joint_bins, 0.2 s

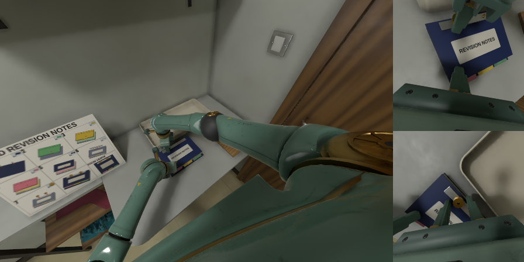R joints 64 3 -86 33 93 -78 -14, 550 -110 42, 0 0 -100, 93 -36 0, 37. L joints 22 -3 -47 76 30 -71 41, 435 -79 37, 36 -37 -86, -46 -87 18, 0. Torso joints 409. Base. Head -31 50. Camera 109 -39 682, 55 -33 -77, -51 -86 0

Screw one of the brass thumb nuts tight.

127 127 134 126 124 126 37 85 128 128 128 128 128 128 128 0 128 128 128 128 128 128
